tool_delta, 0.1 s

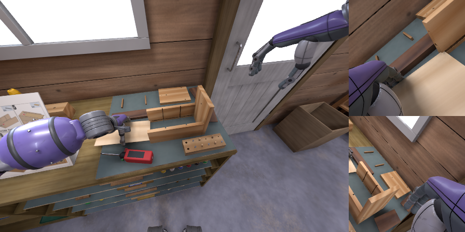R 249 164 282, 0 100 0, -57 0 82, 62, tips 15 8 124, 21 85 126, 4 85 125, -12 86 122. L -233 475 312, -3 100 -1, 10 -1 -99, 96, tips 16 20 119, 20 -111 121, 3 -108 125, -12 -109 121. Base. Head 0 49. Camera 500, 0 75 66, 100 0 0

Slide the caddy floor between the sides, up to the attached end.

R500501500500500500501t500500500i500500500m500500500r500500500 L503502505498501501500t499495501i500505502m502506502r500503501 B500500500 E499499
